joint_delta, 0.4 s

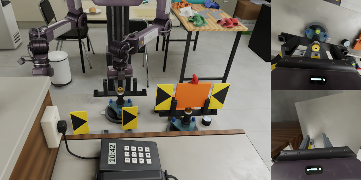R joints -20 -2 30 111 -49 -66 -68, 376 -340 171, 34 0 -94, -94 1 -34, 44. L joints -6 4 -39 100 -4 -92 52, 334 3 157, 0 0 -100, -16 99 0, 25. Torso joints 930. Base. Camera 1193 -2 764, -81 7 -58, 7 100 3

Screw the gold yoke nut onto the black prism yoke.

R501500500500499499500500 L502482550486278500169476 B500500500
